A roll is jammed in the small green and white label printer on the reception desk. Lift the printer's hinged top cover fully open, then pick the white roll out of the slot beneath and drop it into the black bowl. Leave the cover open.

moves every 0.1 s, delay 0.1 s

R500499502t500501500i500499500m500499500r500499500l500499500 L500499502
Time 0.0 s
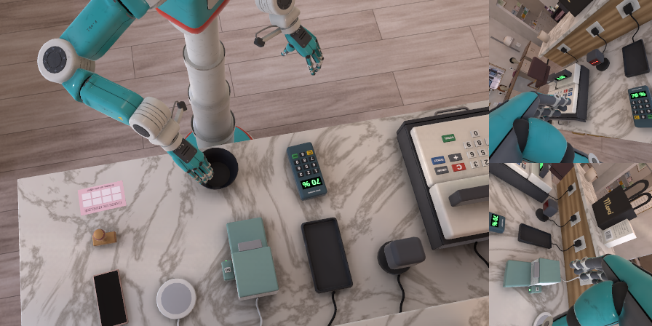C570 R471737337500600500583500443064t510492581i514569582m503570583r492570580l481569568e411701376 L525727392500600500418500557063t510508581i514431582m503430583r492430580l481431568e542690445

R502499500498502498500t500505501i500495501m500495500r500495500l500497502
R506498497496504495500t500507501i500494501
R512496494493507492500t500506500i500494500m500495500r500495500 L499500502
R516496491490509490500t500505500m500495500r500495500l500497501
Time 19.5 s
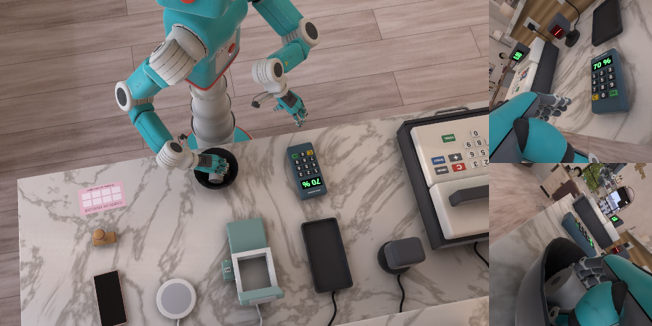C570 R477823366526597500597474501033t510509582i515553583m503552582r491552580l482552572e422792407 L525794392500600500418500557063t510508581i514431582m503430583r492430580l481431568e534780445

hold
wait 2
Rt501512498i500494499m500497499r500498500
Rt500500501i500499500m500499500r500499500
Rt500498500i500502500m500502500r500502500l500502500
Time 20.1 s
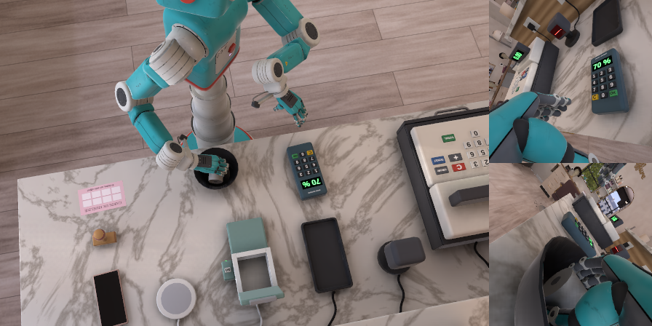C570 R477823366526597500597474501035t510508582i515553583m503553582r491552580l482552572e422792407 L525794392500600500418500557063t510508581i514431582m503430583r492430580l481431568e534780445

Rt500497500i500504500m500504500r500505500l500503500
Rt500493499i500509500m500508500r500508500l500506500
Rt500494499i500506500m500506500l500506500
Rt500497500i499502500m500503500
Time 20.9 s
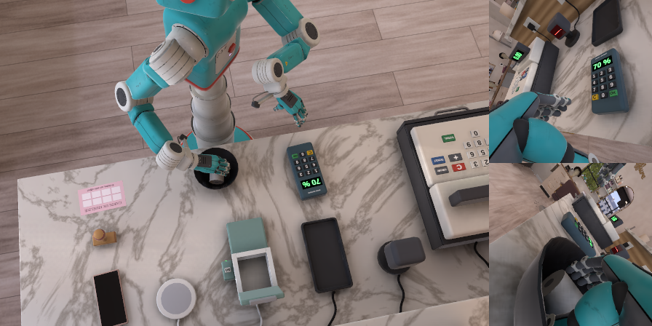C570 R477819366526597500597474501049t510501582i514560583m503560582r492560580l482561571e421791407 L525794392500600500418500557063t510508581i514431582m503430583r492430580l481431568e534780445

R500458502
R500457502
R500464502
R500476501
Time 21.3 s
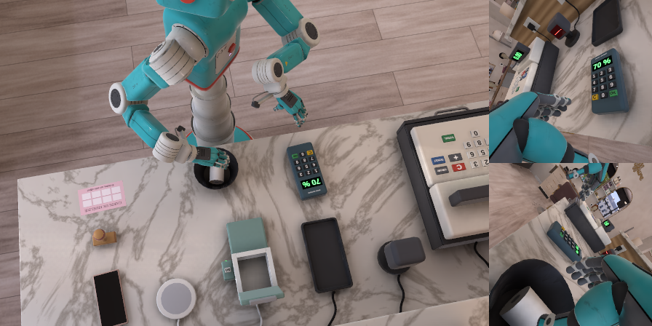C570 R477803366526597500597474501049t510501582i514560583m503560582r492560580l482561571e418789402 L525794392500600500418500557063t510508581i514431582m503430583r492430580l481431568e534780445

R500489501
hold
R499499502
hold
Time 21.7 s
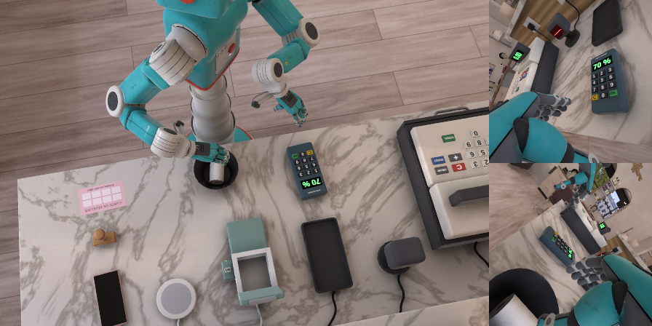C570 R477800366526597500597474501049t510501582i514560583m503560582r492560580l482561571e417788400 L525794392500600500418500557063t510508581i514431582m503430583r492430580l481431568e534780445

hold
hold
hold
hold
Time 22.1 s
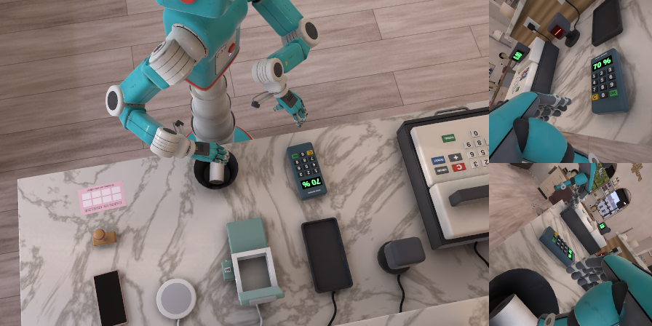C570 R477800366526597500597474501049t510501582i514560583m503560582r492560580l482561571e417788400 L525794392500600500418500557063t510508581i514431582m503430583r492430580l481431568e534780445

hold
hold
hold
hold
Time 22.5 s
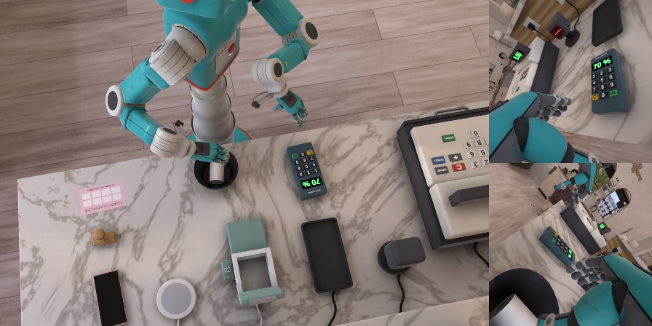C570 R477800366526597500597474501049t510501582i514560583m503560582r492560580l482561571e417788400 L525794392500600500418500557063t510508581i514431582m503430583r492430580l481431568e534780445

done
